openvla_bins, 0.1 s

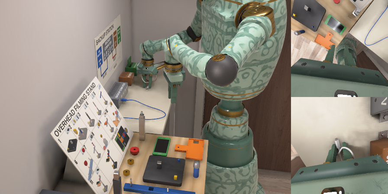R 10 -61 1888, -1 93 37, -98 -8 18, 20. L 105 3 1351, 1 88 47, -19 -46 87, 28. Base. Camera 846, -1 -88 -47

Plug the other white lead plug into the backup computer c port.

128 128 128 128 128 128 47 128 128 128 128 128 128 66 128 128 128
